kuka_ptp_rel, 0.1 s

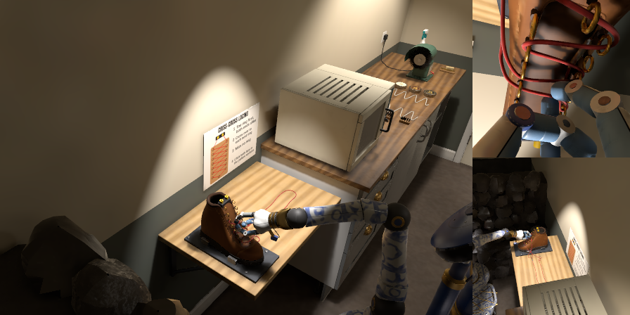R joints 69 18 88 106 -71 23 -10, 648 44 957, 87 4 -49, 12 95 30, 14, tips 0 28 99, 8 4 146, -8 3 147. Torso joints 256. Base. Camera 121 1125 2038, 38 -75 -54, -87 -48 5

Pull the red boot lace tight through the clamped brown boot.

PTP_REL {A1 0.08, A2 -0.20, A3 0.30, A4 -0.17, A5 0.56, A6 0.44, A7 0.32}
GRIP(10.5)
